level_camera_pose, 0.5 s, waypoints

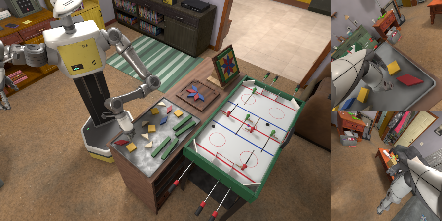R -735 692 650, 0 100 0, 5 0 -100, 104, tips 9 -10 133, 25 112 135, 7 113 135, -11 113 131. L -236 1056 659, -1 100 2, -65 -2 76, 24, tips 14 -23 134, 17 -79 135, 7 -47 80, -11 -43 71. Base. Camera 1129, 0 77 64, 100 0 0
R316673412500600500505500400104t500500500i500500500m500500500r500500500 L441764415499600502435498576024t500500500i500500500m500500500r500500500 B500500500

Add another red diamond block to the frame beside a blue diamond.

R316673412500600500505501400104 L428769413501600499434501575024t501500500
